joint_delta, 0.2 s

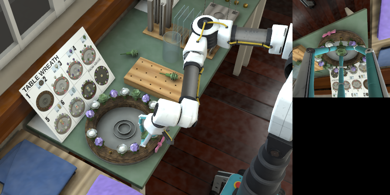R joints 87 -11 -101 101 68 -96 73, 457 226 923, 36 -13 -93, 73 66 19, 34, tips 0 -25 199, 21 12 199, -19 11 199. Torso joints 377. Base. Camera -1 936 2229, 33 -52 -78, -85 -53 -1

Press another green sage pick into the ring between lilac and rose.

R496501496500494505501485t500511497i485490495m514491495 B500500500
